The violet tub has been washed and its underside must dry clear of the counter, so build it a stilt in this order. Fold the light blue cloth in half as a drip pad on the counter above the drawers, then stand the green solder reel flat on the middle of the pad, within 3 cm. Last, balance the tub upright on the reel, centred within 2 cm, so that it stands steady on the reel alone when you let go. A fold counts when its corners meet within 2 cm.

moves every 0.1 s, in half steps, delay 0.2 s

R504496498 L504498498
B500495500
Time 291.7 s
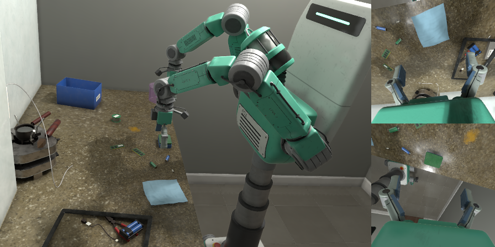C527 R505661644500600500479500598116e562555606 L499667540500600500521500402116e559574493

B499481499
B499466498
L500496516 B498456498
B498455498
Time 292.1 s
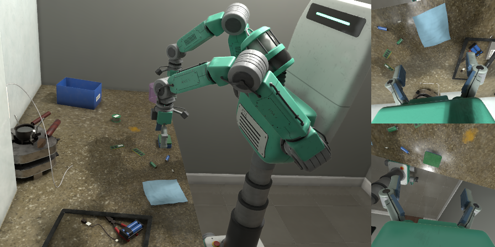C527 R505660649500600501479499598116e560555613 L498667544500600501521501402116e557574501

B498465498
B500483499
hold
hold
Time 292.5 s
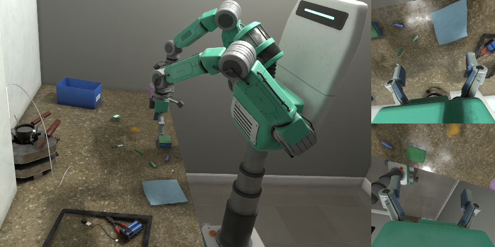C527 R501663672501600498479502598116e558555629 L494667568501600498520498402116e554574517

R508484468
hold
hold
hold
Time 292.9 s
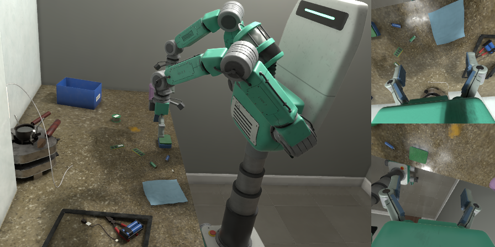C527 R503660663500600501479499598116e560555625 L495667558500600501521501402116e555573512

hold
hold
hold
R507502483500494500500 L510506490500506500497 B500500500
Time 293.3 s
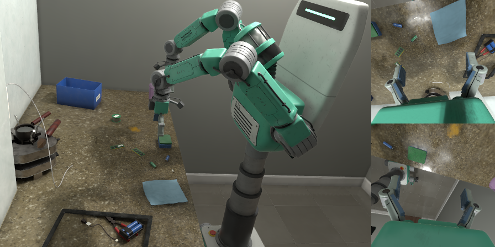C527 R502661668500600499479501598116e558555628 L494667563500600500521500402116e554574516

R509510466500488500492 L517516481500516500489
R512522448501478502500 L526530477501526502500
R515534431501470502483 L535542472503536501482
R519544410500462500500e500502496 L543554463500546500500
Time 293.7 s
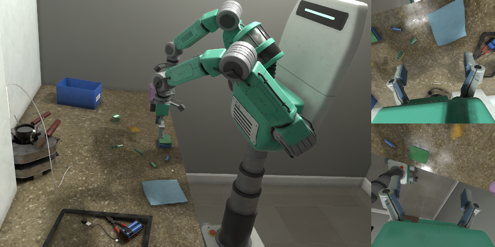C527 R503665661500600500470501595116e559555627 L497671560500600500509500400105e554574513

R520552398500454500486e494502506 L549562460500552500489
R521556393500450500500e483502511 L549564460500554500500
R522556390498450501492 L549564460500554500488
R522556390498452501500 L551566461500554500500
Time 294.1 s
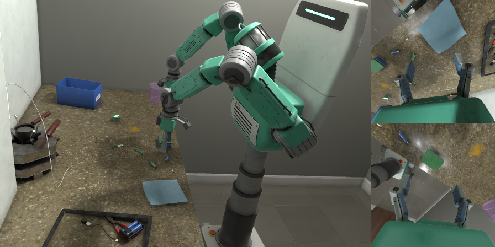C527 R506675643500600501445500583090e560555626 L506683553500600500477500403083e553575507

R522558390498452501491e460526481 L552566458500556500489e483526468
R522558390498450501500e456530478 L550566459500556500500e482528471
R520552398497452499500e457534476 L547560461500550500500e484526479
R513532436497472499500e462522498 L530536477500530500500e490518490
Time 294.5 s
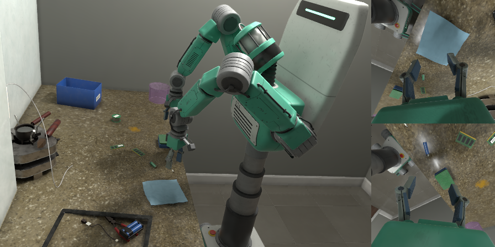C527 R512689616500600501415500553072e552560621 L518700543500600500434500425060e550581498

R506508478498492501500e469506526 Le495508496
Re472500540 L504496503
R500498504e472502540 L502496504498500501500
Re472504536
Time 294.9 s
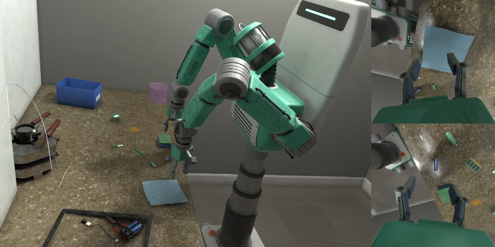C527 R513694608500600500409500542072e546563623 L522705540500600501425500434060e549582497

R501498502500500500500e474504535
Re474506537
Re474506537
R504502491500494500491e470512528 L507504496500504500488
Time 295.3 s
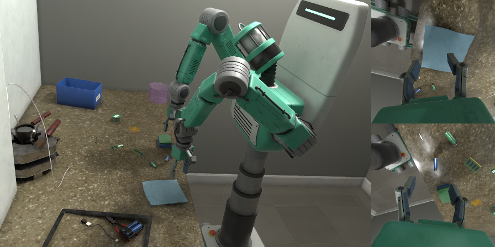C527 R513694608500600500409500542072e541563631 L521705540500600500425500434060e549582498

R509526450500476500500e465530482 L524530482500526500500
R516548409500460500483e467550431 L538556470500544500479
R522558390500452500500e473560412 L541564466500546500500
R523558387500450500491e478564414 L535558472500538500479
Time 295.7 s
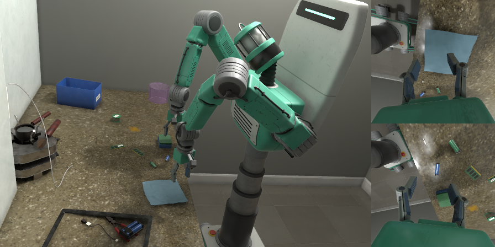C527 R515700598500600500404500527055e535569627 L526712537500600500414500449056e547585498

R524558394500450500500e480568422 L524542482500526500500
R522556402498454501493e472572440 L513526491500516500500
R517554418498460501500e465572460 L505510497500508500500
R514548438498466501497e463568474
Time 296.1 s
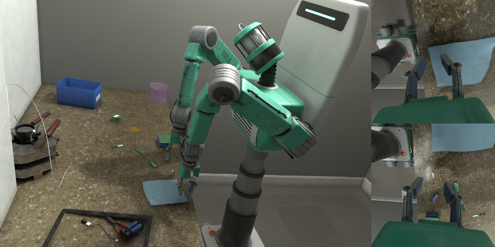C527 R519713574500600501401500490039e531583610 L531722532500600500405500468035e543590501

R509536458498474501500e469554489
R505522477498484501500e476540497
R504510491e484522504
R502500499e493508504
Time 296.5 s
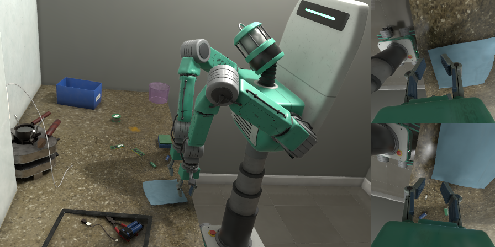C527 R521722563500600501405500470036e525595607 L531722532500600500405500469036e543590501

L504498503
hold
hold
hold
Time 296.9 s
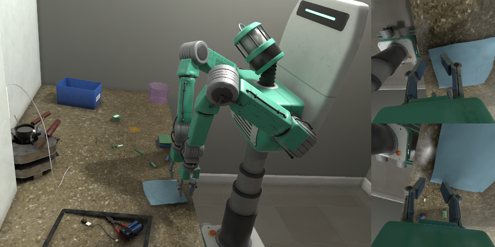C527 R521722563500600500405500470036e525595607 L531722532500600500405500469035e543590501

R502496504 L502496504
R503494505
L504496503
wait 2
R503500501 L501500502
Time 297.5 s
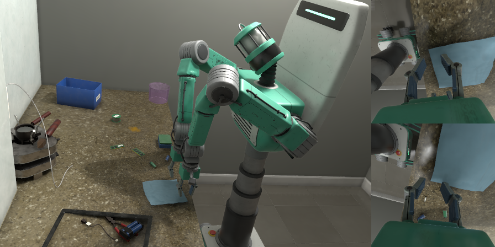C527 R521722563500600500405500470036e525595607 L531722532500600500405500469035e543590502

R504510498500498500500e488518502 L502508504
R504520495e479532503 L505520504
R503528494e475538504 L505530504
R502532495e477540504 L502532504500498500500
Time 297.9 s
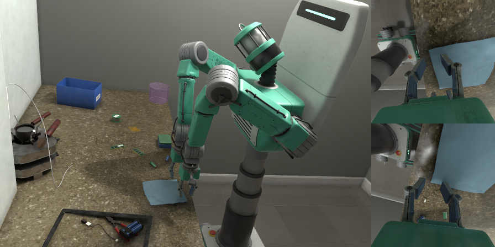C527 R522725563500600501405500469036e523598607 L531725532500600500405500469035e542591504

R504528498e481536503 L504526503
R503518501498500501490e484528504 L502516504501500502491
R504512503e484524509 L504512503
R501512502502500499479e484526509 L500510500500500500479
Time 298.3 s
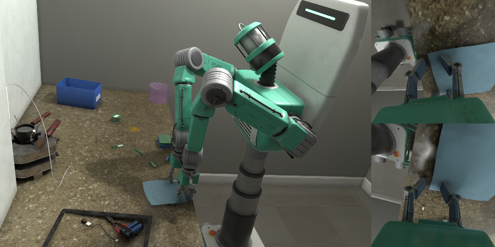C527 R522729562499600500405499469035e520604607 L531730533500600500405500469034e540595508

R495512498500500500500e485522510
R487512498500500500491e487520509 L488510495500500500491
Re489518508 L486510496500500500491
R490510499499500503495 L489510497501500502495
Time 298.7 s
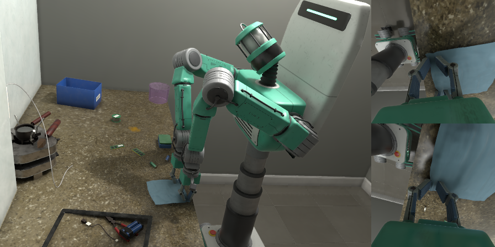C527 R522730562501600500405501468008e517607610 L532730533500600500405500469009e539595507

R490510499499500503495e494512501 L491508496
L491508496
R493510499 L491508496498500501500
R493510499
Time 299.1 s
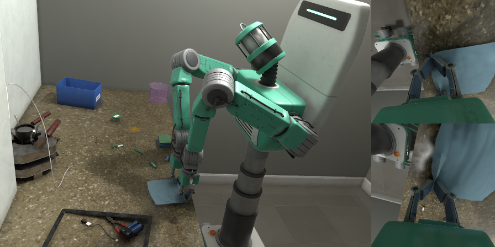C527 R522730562500600500405500468004e515608612 L531730533500600501405500469004e539596507

L494508497500500500490
hold
hold
hold
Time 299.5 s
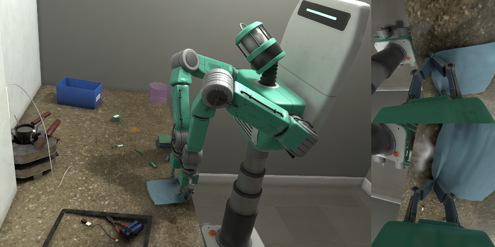C527 R521730561500600500405500468004e515608612 L530730533500600500405500469003e539596506

R488498500 L492498498
R482484496 L485484494
R480466493500500500490 L480464493
R480450493 L480450493e519482442
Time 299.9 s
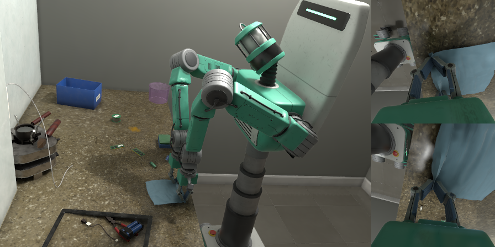C527 R519729561500600500405500468003e515608612 L529729532500600500405500469003e539596506

R473448492 L475450491e518488438
R465456490 L466458489e515498444
R456470485 L457470487e508510452
R453484485 L451484486e500520462
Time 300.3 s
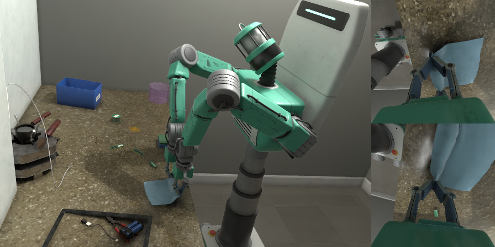C527 R512719558500600500405500468003e514604618 L522719530500600500405500469003e544592492

R459492488 L459492488e496522472
R470496491 L470496491e495520482
R485498497 L485498497e497512490
L498498501e496508497
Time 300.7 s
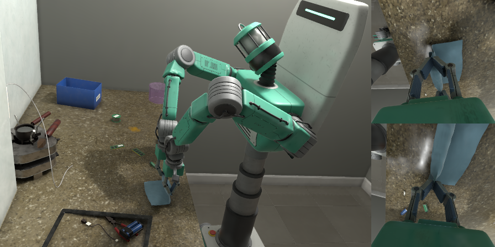C527 R503717555500600501405500468003e512607619 L513717526501600500405501469003e544595486

Le497506499
hold
hold
hold
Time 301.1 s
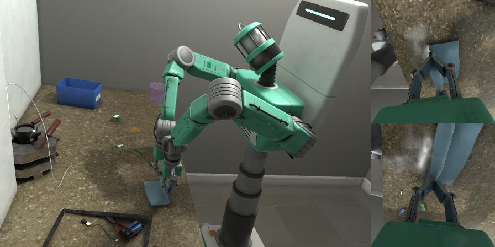C527 R503717555500600500405500468003e512608619 L512717526500600500405500469003e544595486

R490504499500502500500 L489504497
R478514494500504500500 L476512493500502500500
R467522490500504500500 L465520490500504500500
R462524489500504500500 L459524488
R466526491 L462526489499504503500
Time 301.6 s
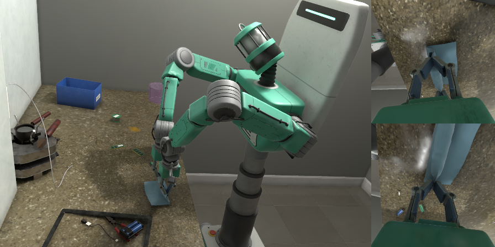C527 R499719554500600501405500470003e511612618 L508719525500600500405501470003e542599485

R474528494498502501529 L468528492499504503527
R482526496 L479526495
R490522499 L489522497500500500500
R497512499 L496512500
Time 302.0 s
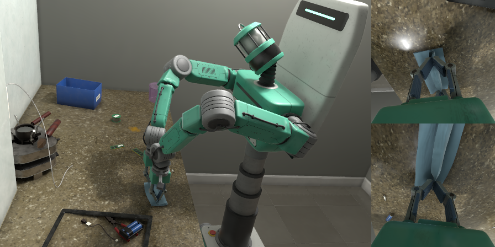C527 R492725552500600500404501472003e510618617 L501725523500600500404500472003e540605484

hold
R502496504
hold
hold
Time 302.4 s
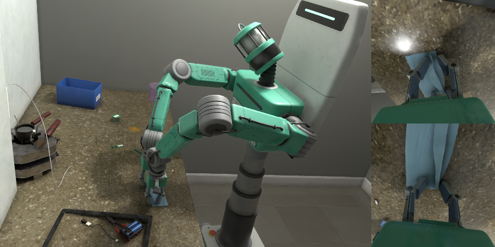C527 R491729551500600500404500472032e510622615 L499729522500600500404500472032e538609485

hold
R501484502 L503484501e502500492
R501470502500500500513 L503470501500500500514e507492487
R500450504e497478515 L504450498e514478483
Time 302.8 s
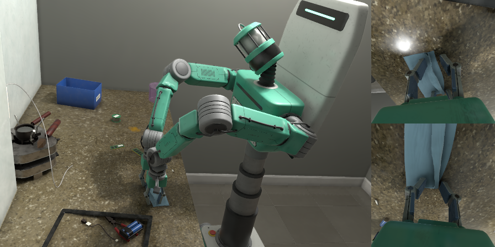C527 R491728551500600500404500472032e510621616 L499728522500600500404500472032e538609485

R500436509500500500530e498468522 L504436495500500500531e521468480
R499430514e499462523 L505428493e524464478
R499432514500500500530e501464522 L507432492500500500511e526468477
R499446510e501476518 L506446494e520478482
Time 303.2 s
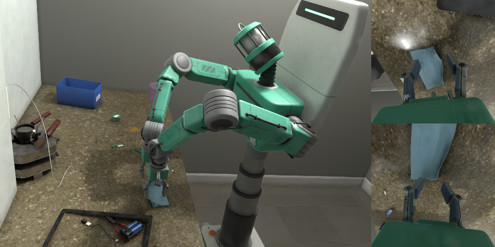C527 R490715553500600500404500472061e510612620 L500715521500600500404500472063e544600480

R499464507 L503464496e511490487
R500482504 L502482499
R502494504
R502498504 L501498502
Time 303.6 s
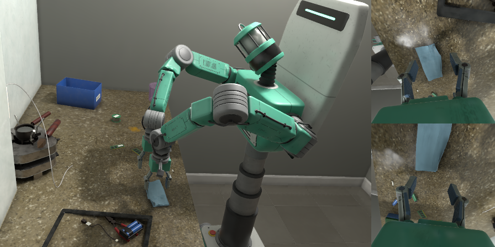C527 R490707554500600500404500472069e510607623 L500707519500600501404500472070e547595477

hold
hold
hold
L501510502498500501460
L500526500498500501460
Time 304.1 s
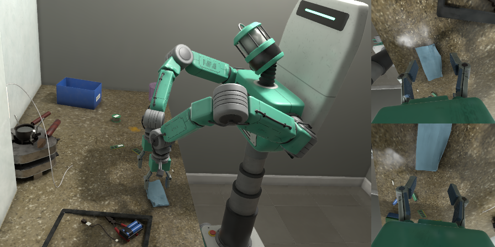C527 R490707554500600500404500472069e510607623 L500707519500600501404500472070e547596477

L500536500500500500460
L500540500
L500544500500500500460
L500542500500500500460
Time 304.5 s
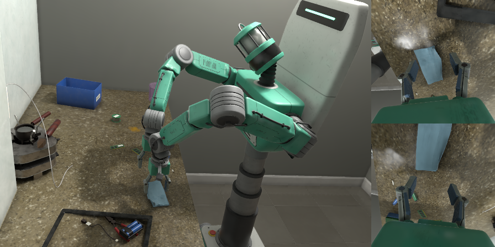C527 R490707554500600500404500472069e510607623 L500714519500600500404500472053e544600479

L503536501
L501526502e489526501
L504520503e491524500
L505518502e492520502
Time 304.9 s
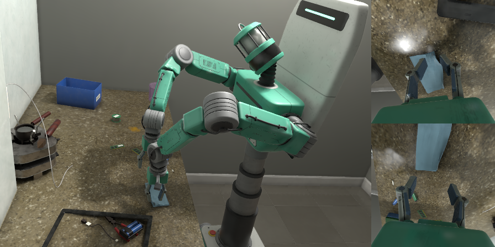C527 R490707554500600500404500472069e510607623 L500723519501600501404501472030e542605480

L506518503e491518505
L504512503e493516504
L504494503e499504498
L504474503498500501512e505492493
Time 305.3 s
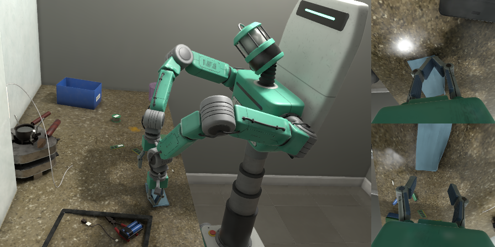C527 R490707554500600500404500472069e510607623 L500728519500600501404501472000e540608481

L501454502e512478489
L501442502500500500540
L502432504500500500540
L501430506500500500540
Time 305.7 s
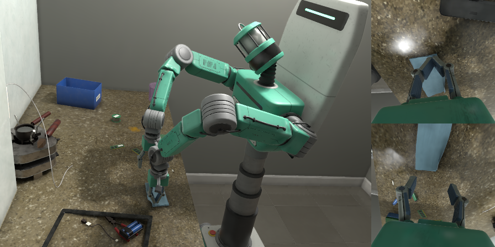C527 R490707554500600500404500472069e510607623 L500722519500600500404500472000e543603480

L500442504500500500540
L502460504500500500539
L502478504
hold
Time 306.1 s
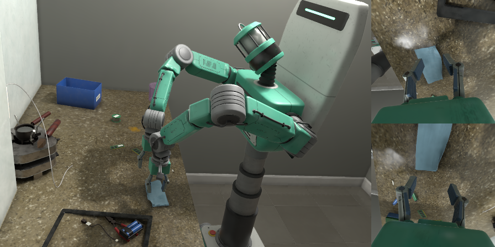C527 R490707554500600500404500472069e510607623 L500710519500600500404500472047e546596478

hold
L501498502
R500498504500502500500 L502496499
R497498515500506500500 L510492490
